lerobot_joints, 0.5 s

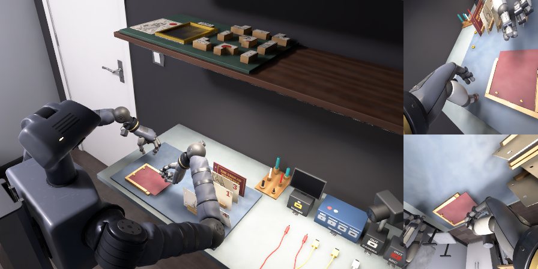R joints 57 11 -54 86 83 -91 135, 472 110 116, -35 89 -30, 3 -31 -95, 0, tips 15 42 124, 24 51 125, 6 51 125, -10 42 60, -22 40 55. L joints 58 67 -58 108 81 -58 -3, 526 273 101, 0 0 -100, -77 64 0, 32, tips 15 -23 125, 24 -70 125, 6 -70 125, -10 -40 67, -21 -39 59. Torso joints 658. Base. Camera -145 -678 1002, 60 56 -57, 69 -72 3
{"right_j1.pos": 57.0, "right_j2.pos": 11.2, "right_j3.pos": -54.0, "right_j4.pos": 86.4, "right_j5.pos": 83.2, "right_j6.pos": -91.2, "right_j7.pos": 135.2, "right_grip.pos": 0, "right_thumb_x.pos": 15.0, "right_thumb_y.pos": 42.0, "right_thumb_z.pos": 123.6, "right_index_x.pos": 23.5, "right_index_y.pos": 51.3, "right_index_z.pos": 125.2, "right_middle_x.pos": 6.4, "right_middle_y.pos": 51.5, "right_middle_z.pos": 124.7, "right_ring_x.pos": -10.1, "right_ring_y.pos": 41.6, "right_ring_z.pos": 60.5, "right_little_x.pos": -21.7, "right_little_y.pos": 40.4, "right_little_z.pos": 54.8, "left_j1.pos": 57.8, "left_j2.pos": 67.4, "left_j3.pos": -58.1, "left_j4.pos": 108.5, "left_j5.pos": 81.2, "left_j6.pos": -58.2, "left_j7.pos": -3.2, "left_grip.pos": 34, "left_thumb_x.pos": 15.0, "left_thumb_y.pos": -22.9, "left_thumb_z.pos": 124.7, "left_index_x.pos": 23.9, "left_index_y.pos": -69.9, "left_index_z.pos": 125.2, "left_middle_x.pos": 6.0, "left_middle_y.pos": -70.4, "left_middle_z.pos": 124.8, "left_ring_x.pos": -9.9, "left_ring_y.pos": -40.3, "left_ring_z.pos": 66.5, "left_little_x.pos": -21.0, "left_little_y.pos": -39.2, "left_little_z.pos": 59.3, "t1.pos": 657.9, "forward.pos": 0.0, "left.pos": 0.0, "turn_left.pos": 0.0}

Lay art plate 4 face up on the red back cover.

{"right_j1.pos": 62.8, "right_j2.pos": 18.1, "right_j3.pos": -48.0, "right_j4.pos": 94.8, "right_j5.pos": 86.7, "right_j6.pos": -97.2, "right_j7.pos": 135.5, "right_grip.pos": 20, "right_thumb_x.pos": 15.0, "right_thumb_y.pos": 29.5, "right_thumb_z.pos": 124.6, "right_index_x.pos": 23.5, "right_index_y.pos": 64.1, "right_index_z.pos": 125.2, "right_middle_x.pos": 6.4, "right_middle_y.pos": 64.5, "right_middle_z.pos": 125.3, "right_ring_x.pos": -10.0, "right_ring_y.pos": 41.5, "right_ring_z.pos": 65.2, "right_little_x.pos": -20.7, "right_little_y.pos": 39.4, "right_little_z.pos": 58.8, "left_j1.pos": 57.9, "left_j2.pos": 67.3, "left_j3.pos": -58.2, "left_j4.pos": 108.5, "left_j5.pos": 81.1, "left_j6.pos": -58.3, "left_j7.pos": -3.1, "left_grip.pos": 34, "left_thumb_x.pos": 15.2, "left_thumb_y.pos": -23.5, "left_thumb_z.pos": 125.0, "left_index_x.pos": 23.9, "left_index_y.pos": -70.0, "left_index_z.pos": 125.2, "left_middle_x.pos": 5.9, "left_middle_y.pos": -70.5, "left_middle_z.pos": 124.9, "left_ring_x.pos": -9.9, "left_ring_y.pos": -40.4, "left_ring_z.pos": 66.7, "left_little_x.pos": -21.5, "left_little_y.pos": -39.1, "left_little_z.pos": 58.9, "t1.pos": 657.9, "forward.pos": -0.2, "left.pos": 0.0, "turn_left.pos": 0.0}
